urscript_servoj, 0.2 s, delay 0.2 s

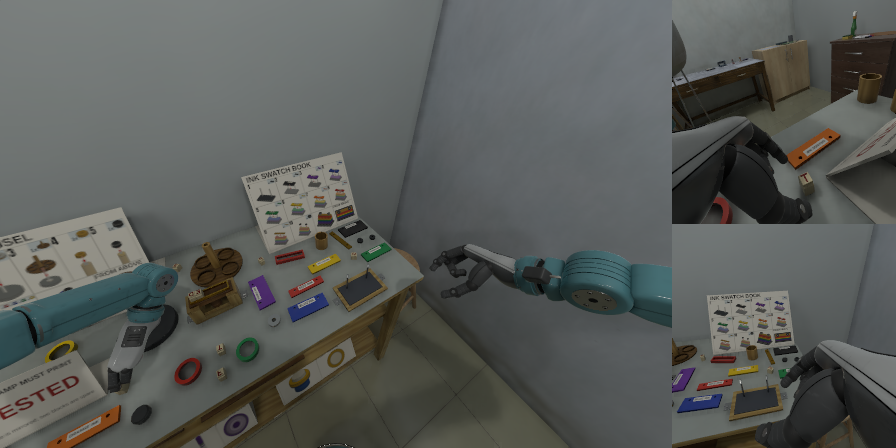R joints 121 82 -143 126 66 -15 69, 408 -236 249, 0 67 -74, 100 0 0, 34, tips 15 13 125, 15 80 125, 6 44 74. L joints 56 53 -83 71 78 -107 -133, 306 483 64, -15 48 -86, 96 29 -1, 34, tips 15 -13 124, 15 -80 126, 6 -44 74. Torso joints 408. Base. Camera 122 -2 654, 76 -2 -65, -2 -100 0
servoj([2.1138, 1.4359, -2.4882, 2.2067, 1.1583, -0.2579, 1.2087]) # right
rq_move(165) # right
set_thumb([0.015, 0.013, 0.125]) # right
set_index([0.015, 0.080, 0.125]) # right
set_middle([0.006, 0.044, 0.074]) # right
servoj([0.9749, 0.9270, -1.4540, 1.2414, 1.3647, -1.8713, -2.3202]) # left
rq_move(166) # left
set_thumb([0.015, -0.013, 0.124]) # left
set_index([0.015, -0.080, 0.126]) # left
set_middle([0.006, -0.044, 0.074]) # left
set_torso([0.408])
set_base([0.000, 0.000, 0.0000])

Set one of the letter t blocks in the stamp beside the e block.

servoj([2.1140, 1.4357, -2.4887, 2.2062, 1.1596, -0.2575, 1.2075]) # right
rq_move(164) # right
set_index([0.015, 0.080, 0.126]) # right
set_middle([0.007, 0.044, 0.074]) # right
servoj([0.9232, 0.9207, -1.4644, 1.1830, 1.3424, -1.8015, -2.3623]) # left
rq_move(193) # left
set_thumb([0.015, -0.020, 0.125]) # left
set_index([0.015, -0.071, 0.126]) # left
set_base([0.000, 0.000, -0.0002])
